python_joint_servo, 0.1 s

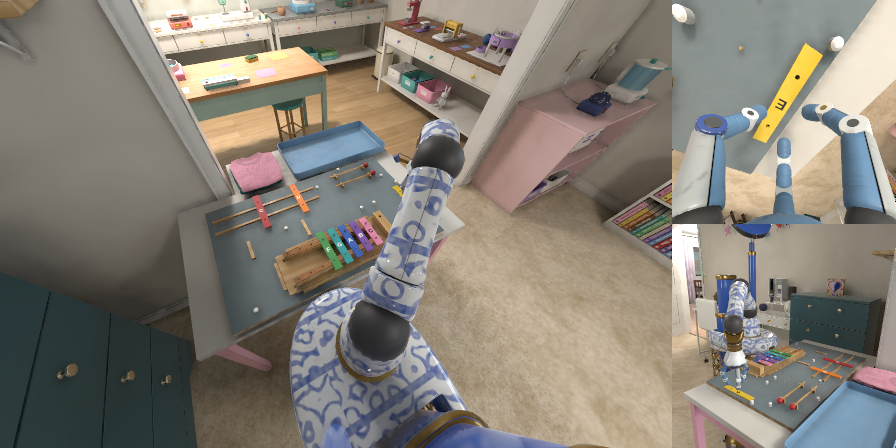R joints 52 54 6 63 -5 63 44, 453 -453 67, 0 0 -100, 0 -100 0, 46, tips 0 -31 147, 27 16 147, -27 15 147. Torso joints 463. Base. Camera 6 117 719, 53 -27 -80, -46 -89 0
arm.servo_j([0.908, 0.945, 0.102, 1.094, -0.092, 1.108, 0.761])
arm.gripper.move(0.046)
arm.move_thumb(0.000, -0.031, 0.147)
arm.move_index(0.027, 0.016, 0.147)
arm.move_middle(-0.027, 0.015, 0.147)
torso.move(0.463)
base.move(0.000, 0.000, 0.000)

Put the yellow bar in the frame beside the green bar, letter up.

arm.servo_j([0.907, 0.956, 0.101, 1.090, -0.092, 1.099, 0.762])
arm.move_thumb(0.000, -0.030, 0.147)
arm.move_middle(-0.027, 0.016, 0.147)
